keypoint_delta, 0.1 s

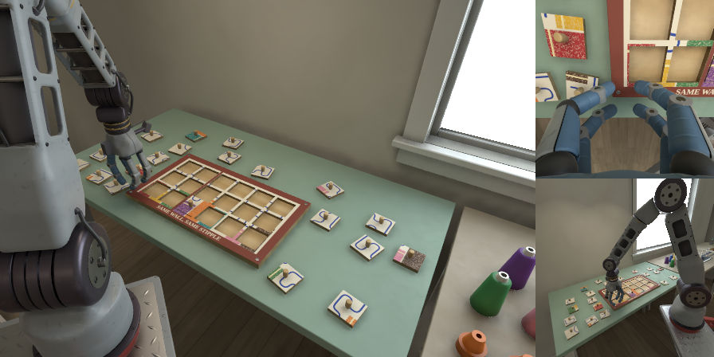R -359 543 733, 1 100 -1, 85 -1 -53, 24, tips 18 -20 147, 18 20 146, -18 19 146, -18 -19 146. Base. Camera 604, 1 59 81, 100 -1 0

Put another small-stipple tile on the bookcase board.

R444500528494500503503500500t500500500i500500500m500500500r500500500 B500500500
